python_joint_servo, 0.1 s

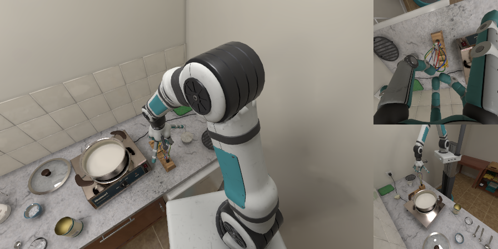R joints -29 23 119 -8 34 -10, 484 208 295, 10 -4 -99, 70 71 4, 13, tips 0 -14 133, 111 -36 131, 9 12 133, -8 12 132, -112 -37 129. Torso joints 972. Base. Camera 16 175 1001, 61 -11 -79, -18 -98 0
arm.servo_j([-0.497, 0.394, 2.081, -0.145, 0.600, -0.172])
arm.gripper.move(0.013)
arm.move_thumb(0.000, -0.014, 0.133)
arm.move_index(0.111, -0.036, 0.131)
arm.move_middle(0.009, 0.012, 0.133)
arm.move_ring(-0.008, 0.012, 0.132)
arm.move_little(-0.112, -0.037, 0.129)
torso.move(0.972)
base.move(0.000, 0.000, 0.000)

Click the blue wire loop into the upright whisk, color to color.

arm.servo_j([-0.450, 0.424, 2.018, -0.006, 0.699, -0.320])
arm.move_index(0.113, -0.037, 0.129)
arm.move_ring(-0.009, 0.011, 0.133)
arm.move_little(-0.113, -0.037, 0.129)
